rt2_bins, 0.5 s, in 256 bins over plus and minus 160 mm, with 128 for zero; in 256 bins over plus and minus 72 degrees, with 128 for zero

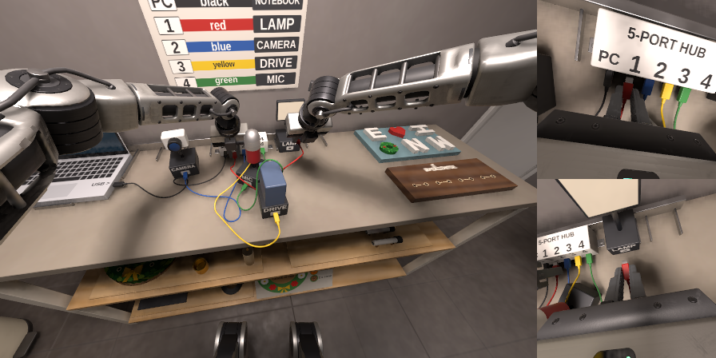R 601 -93 108, 57 9 -82, 15 -99 0, 11. L 621 120 32, 28 4 -96, 15 -99 0, 15. Base. Head 0 46. Camera 121 0 422, 70 0 -72, 0 -100 0

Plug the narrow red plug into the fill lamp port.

0 128 128 128 128 128 128 255 131 128 127 128 128 128 255 128 128 128 128 128
